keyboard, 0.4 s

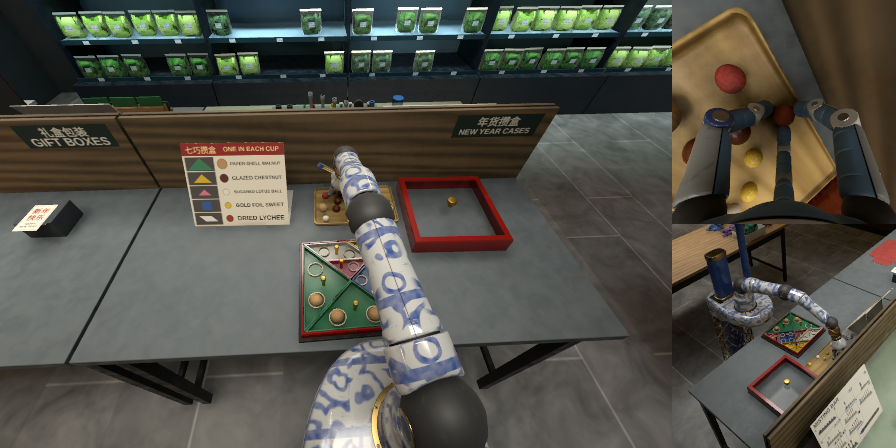R 24 724 797, -2 90 44, 84 -22 49, 28, tips 0 -23 146, 19 10 146, -18 10 145. Base. Camera 750, 0 76 65, 100 0 0

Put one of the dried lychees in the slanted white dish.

> f1 z4 thumb 0 -4 1 index 7 3 3 middle -7 3 3
